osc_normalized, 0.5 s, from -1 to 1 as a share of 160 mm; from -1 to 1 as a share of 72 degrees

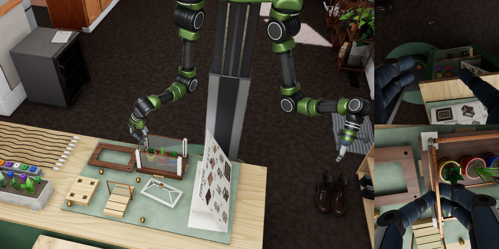R 408 -404 1021, 0 14 -99, 0 99 14, 0, tips 0 -7 145, 12 8 145, -12 7 146. L 435 558 1174, 0 0 -100, 97 -24 0, 59, tips 0 39 145, 12 -38 147, -12 -38 147. Base. Camera 1560 82 2301, -71 -15 -69, -21 98 1

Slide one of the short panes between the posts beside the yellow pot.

[0.005, -0.003, -0.177, 0.000, 0.000, 0.000, 1.00, 0.000, 0.000, 0.000, 0.000, 0.000, 0.000, 0.000, 0.000, 0.000, 0.000, 0.000, 0.000, 0.000, 0.000, 0.000, 0.05, 0.000, 0.000, 0.000, 0.000, 0.000, 0.000, 0.000, 0.000, 0.000, 0.000, 0.000, 0.000]
